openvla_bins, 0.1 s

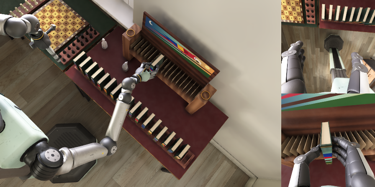R 78 -165 1367, 62 -49 61, 72 67 -18, 20, tips 0 -22 145, 23 15 146, 0 15 146, -23 15 146. L -473 -218 1138, -6 30 95, 74 65 -16, 126, tips 0 76 145, 23 -74 147, 0 -74 147, -23 -74 147. Base. Camera 1552, 6 -30 -95

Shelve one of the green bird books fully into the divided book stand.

135 120 131 128 128 128 9 128 128 128 128 128 128 128 128 128 128 128 128 128 128 128 128 128 128 255 128 128 128 128 128 128 128 128 128 128 128 128 128 128 128
